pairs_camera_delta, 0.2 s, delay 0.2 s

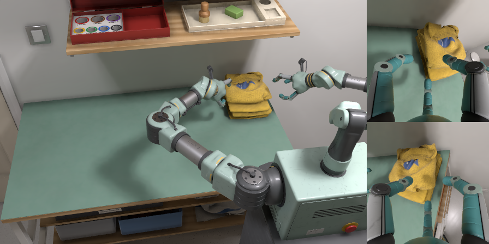R 441 -163 1685, -55 6 83, 73 51 45, 69, tips 0 -43 147, 37 21 147, -37 21 146. L 167 -135 1654, 36 -3 93, 70 -65 -29, 69, tips 0 43 147, 37 -21 147, -37 -22 146. Base. Camera 1993, 1 -71 -70

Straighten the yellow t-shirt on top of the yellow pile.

R: position x=-31 y=+19 z=-5 rotation rx=+5.8 ry=+2.5 rz=-7.9 grip=-1 thumb thumb_x=+0 thumb_y=+0 thumb_z=+0 index index_x=+0 index_y=+0 index_z=+0 middle middle_x=+0 middle_y=+0 middle_z=+0 | L: position x=+36 y=+12 z=+1 rotation rx=+3.1 ry=-2.8 rz=+9.3 grip=+1 thumb thumb_x=+0 thumb_y=+1 thumb_z=+0 index index_x=+0 index_y=+0 index_z=+0 middle middle_x=-1 middle_y=+0 middle_z=+0
